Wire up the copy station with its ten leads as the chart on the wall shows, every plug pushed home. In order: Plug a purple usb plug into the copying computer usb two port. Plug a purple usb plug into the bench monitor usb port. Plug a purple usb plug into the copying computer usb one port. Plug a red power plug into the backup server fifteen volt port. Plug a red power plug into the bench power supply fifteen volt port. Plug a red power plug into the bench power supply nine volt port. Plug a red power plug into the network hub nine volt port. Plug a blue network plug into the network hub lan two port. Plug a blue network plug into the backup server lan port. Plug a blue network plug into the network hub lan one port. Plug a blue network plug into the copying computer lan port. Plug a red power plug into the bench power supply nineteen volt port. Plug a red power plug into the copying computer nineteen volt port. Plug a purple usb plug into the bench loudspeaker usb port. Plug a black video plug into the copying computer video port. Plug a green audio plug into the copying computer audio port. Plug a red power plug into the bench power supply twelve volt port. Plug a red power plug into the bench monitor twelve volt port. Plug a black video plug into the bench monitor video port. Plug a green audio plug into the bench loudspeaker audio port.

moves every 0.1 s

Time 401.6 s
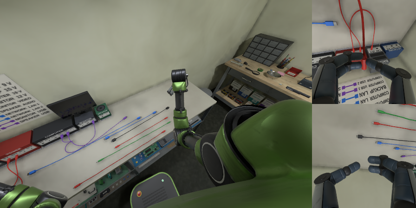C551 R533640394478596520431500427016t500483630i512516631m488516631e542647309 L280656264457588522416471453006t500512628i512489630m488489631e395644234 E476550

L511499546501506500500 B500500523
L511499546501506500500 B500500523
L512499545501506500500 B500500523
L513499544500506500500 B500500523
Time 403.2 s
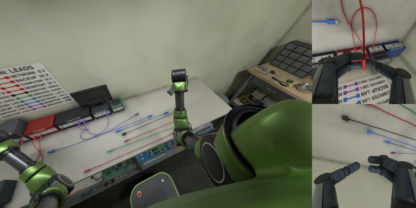C551 R533640393478596520431500427016t500483630i512516631m488516631e541647309 L290656300462588529410472467006t500512628i512489630m488489631e397641247 E476550

L503499501 B500502500
L504499501 B500503500
L504499500 B500503500
L504499500 B500503500
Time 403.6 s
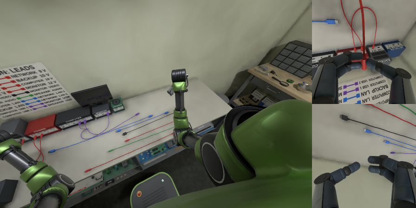C551 R533640393478596520431500427016t500483630i512516631m488516631e541647309 L291656300462588529410472467006t500512628i512489630m488489631e398641247 E476550

L505499501 B500504500
L507499502 B501504500
L507500501 B501505500
L507500501 B500505500
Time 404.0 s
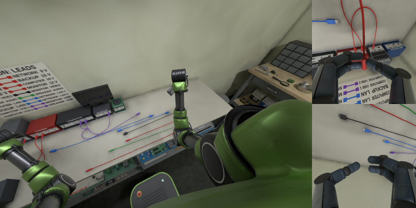C551 R533640393478596520431500427016t500483630i512516631m488516631e541647309 L293656301462588529410471467006t500512628i512489630m488489631e399642247 E476550

L507499502 B500506500
L508498501 B500506500
L509498502 B500507500
L509499502 B500507500
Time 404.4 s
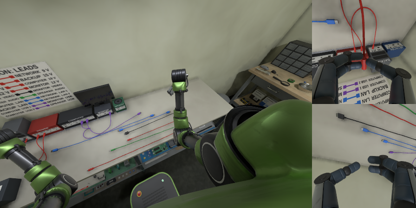C551 R533640393478596520431500427016t500483630i512516631m488516631e541647309 L295656302462588529410472467006t500512628i512489630m488489631e400643247 E476550

L510499503 B501507500
L510499503 B501508500
L511499504 B501509501
L511499503 B500509501
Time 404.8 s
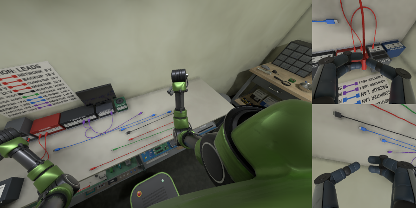C551 R533640393478596520431500427016t500483630i512516631m488516631e541647309 L298656303462588529410471467006t500512628i512489630m488489631e402644247 E476550

L512500503 B500509500
L513499503 B500510500
L513498504 B501510500
L513499504 B501510500
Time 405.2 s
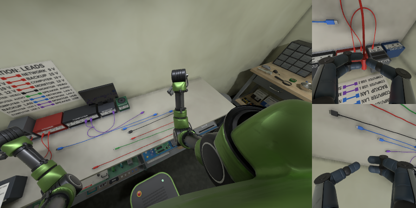C551 R533640394478596520431500427016t500483630i512516631m488516631e541647309 L302656305462588529410472467006t500512628i512489630m488489631e404645247 E476550

L514500505 B501511500
L515500505 B501512500
L515499504 B501512500
L515499504 B500512500
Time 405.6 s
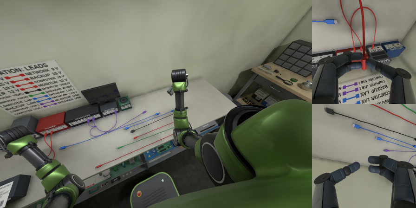C551 R533640393478596520431500427016t500483630i512516631m488516631e541647309 L307656306462588529410471467006t500512628i512489630m488489631e407646247 E476550

L516499505 B500512500
L516499505 B501513500
L517499505 B501513500
L516499506 B501513500
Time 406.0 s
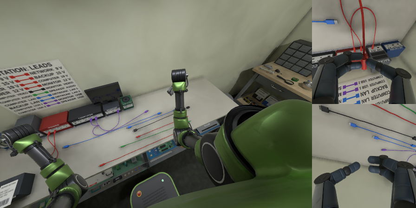C551 R533640394478596520431500427016t500483630i512516631m488516631e541647309 L312656308462588529410471467006t500512628i512489630m488489631e410647247 E476550

L517500506 B501514500
L518499505 B501514500
L518499505 B500514500
L518499505 B500515501
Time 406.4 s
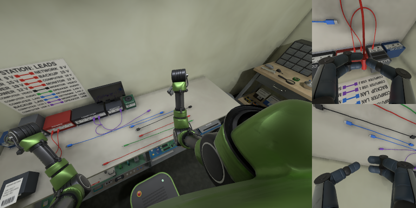C551 R533640393478596520431500427016t500483630i512516631m488516631e542647309 L317656310462588529410471467006t500512628i512489630m488489631e413649247 E476550

L519498506 B501516501
L519499507 B501515500
L519501507 B501515500
L520500507 B501516500
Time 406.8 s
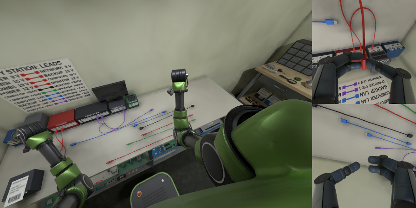C551 R533640394478596520431500427016t500483630i512516631m488516631e541647309 L322656312462588529410472467006t500512628i512489630m488489631e415650247 E476550

L521499506 B501516500
L520499506 B501516500
L521499506 B501517500
L521499507 B501517500
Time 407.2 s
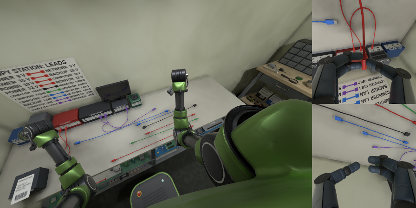C551 R533640393478596520431500427016t500483630i512516631m488516631e541647309 L329656315462588529410471467006t500512628i512489630m488489631e419651247 E476550

L521500507 B501517500
L521499507 B501517501
L522499507 B501518500
L522499507 B501518500
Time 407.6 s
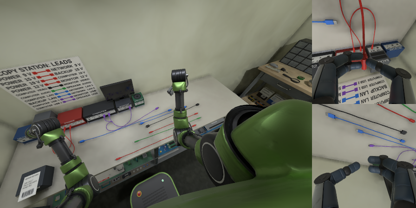C551 R533640393478596520431500427016t500483630i512516631m488516631e541647309 L336656317462588529410471467006t500512628i512489630m488489631e422652247 E476550

L522500507 B501518500
L522499507 B501517501
L522499507 B501517500
L523499508 B501518500
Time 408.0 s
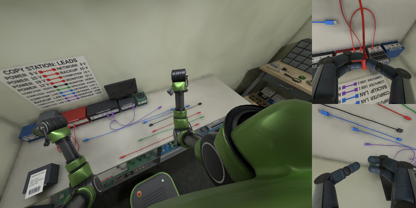C551 R533640394478596520431500427016t500483630i512516631m488516631e541647309 L343656320462588529410471467006t500512628i512489630m488489631e425653247 E476550

L523499508 B501519500
L522500507 B501518500
L522500507 B501518500
L522499508 B501518500
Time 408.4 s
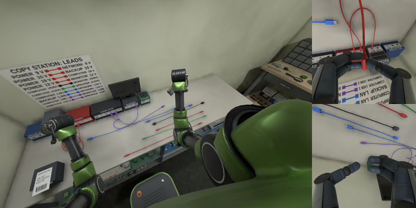C551 R533640394478596520431500427016t500483630i512516631m488516631e542647309 L351656323462588529410471467006t500512628i512489630m488489631e428653248 E476550

L523499508 B501519500
L523499508 B501518500
L523500507 B501518501
L522499507 B501518501
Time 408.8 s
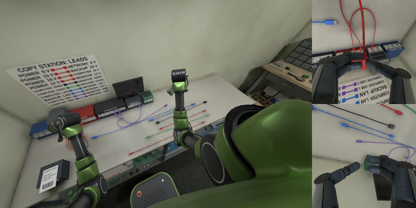C551 R533640394478596520431500427016t500483630i512516631m488516631e542647309 L358656326462588529410471467006t500512628i512489630m488489631e431654248 E476550

L523499508 B501519500
L522499507 B501519500
L523499507 B501518500
L522500507 B501518500
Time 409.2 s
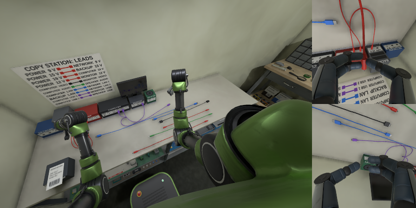C551 R533640394478596520431500427016t500483630i512516631m488516631e542647309 L365656328462588529410471467006t500512628i512489630m488489631e433654248 E476550

L523499508 B501518500
L523499508 B501518500
L522500507 B501518500
L522500507 B501518500
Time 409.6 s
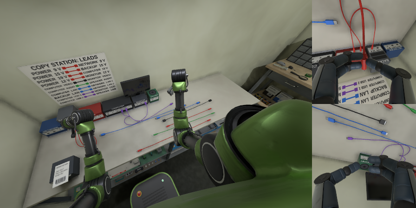C551 R533640393478596520431500427016t500483630i512516631m488516631e541647309 L372656331461588529410471467006t500512628i512489630m488489631e435654249 E476550

L521500507 B501518500
L522499507 B501518501
L522499507 B501518501
L521499507 B501518500
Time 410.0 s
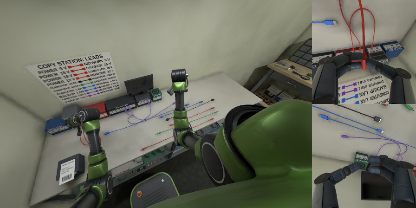C551 R533640394478596520431500427016t500483630i512516631m488516631e540647309 L379656333461588529410471467006t500512628i512489630m488489631e436654250 E476550

L521499507 B501517500
L521499507 B501517500
L521499507 B501517500
L521500507 B501517500
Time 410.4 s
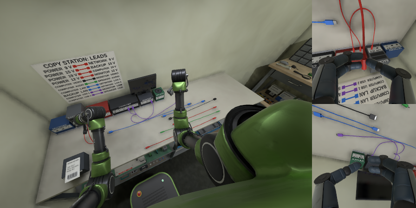C551 R533640393478596520431500427016t500483630i512516631m488516631e541647309 L386656336461588529410471467006t500512628i512489630m488489631e439653251 E476550

L520500506 B501516500
L520500506 B501516500
L520499506 B501516500
L519499506 B501516500
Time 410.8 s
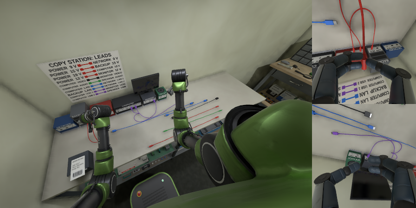C551 R533640393478596520431500427016t500483630i512516631m488516631e540647309 L392656338461588529410471467006t500512628i512489630m488489631e440653252 E476550

L519499506 B501515500
L518499506 B501515500
L518499506 B501515501
L518499506 B501515501
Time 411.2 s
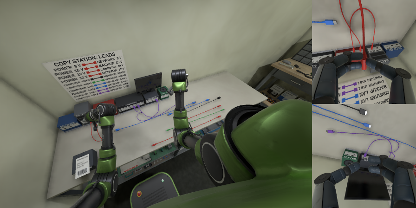C551 R532640393478596520431500427016t500483630i512516631m488516631e541647309 L399656341461588529410471467006t500512628i512489630m488489631e443653254 E476550

L518500505 B500514500
L518500505 B500514500
L517499505 B501514500
L516499505 B501514500
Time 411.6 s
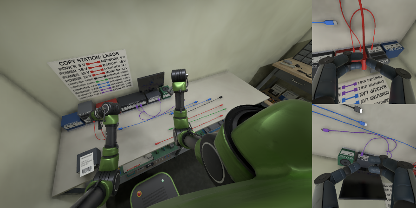C551 R532640394478595520431500427016t500483630i512516631m488516631e541647309 L404656343462588529410471467006t500512628i512489630m488489631e444652256 E476550

L515500505 B501513500
L515500505 B501513500
L515499505 B501512500
L515499505 B500512500
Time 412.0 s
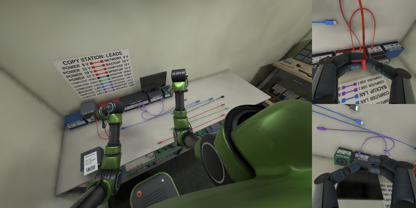C551 R533640393478596520431500427016t500483630i512516631m488516631e541647309 L409656345462588529410471467006t500512628i512489630m488489631e446651257 E476550

L514499504 B500511500
L514499503 B501511500
L513499503 B501511500
L512500504 B501511500
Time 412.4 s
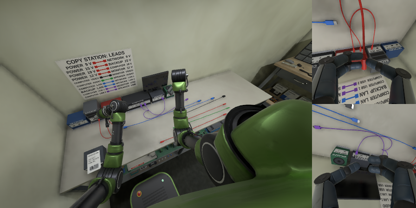C551 R532640394478596520431500427016t500483630i512516631m488516631e540647309 L413656347462588529410471467006t500512628i512489630m488489631e447651259 E476550

L512500504 B500510500
L512499503 B500509500
L512499503 B500509500
L511499502 B501509500
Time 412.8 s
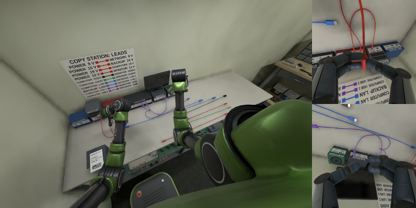C551 R532640393478596520431500427016t500483630i512516631m488516631e541647309 L418656348462588529410471467006t500512628i512489630m488489631e449650260 E476550

L510499503 B501508501
L509500503 B501508501
L508500502 B500507500
L508499501 B500507499
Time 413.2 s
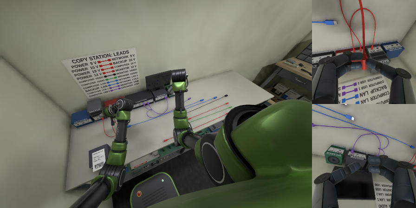C551 R533640393478596520431500427016t500483630i512516631m488516631e541647309 L421656349462588529410471468006t500512628i512489630m488489631e450649261 E476550

L508499501 B500506500
L508498501 B501506500
L506499502 B500505500
L505499502 B500505500
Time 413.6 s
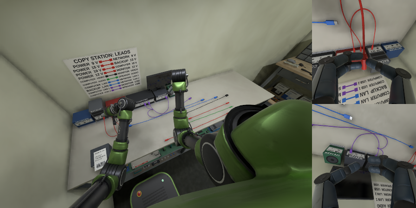C551 R533640393478596520431500427016t500483630i512516631m488516631e541647309 L423656350462588529410471467006t500512628i512489630m488489631e451649262 E476550

L505500501 B500505500
L505499500 B501504500
L504499500 B500504500
L504499500 B500503500
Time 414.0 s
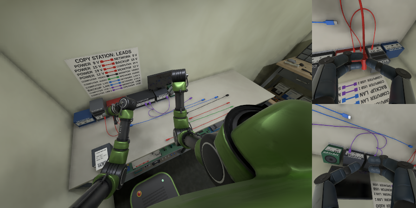C551 R532640393478596520431500427016t500483630i512516631m488516631e540647309 L425656351462588529410471467006t500512628i512489630m488489631e452648262 E476550

L504499500 B500503500
hold
L502500500 B500502500
hold
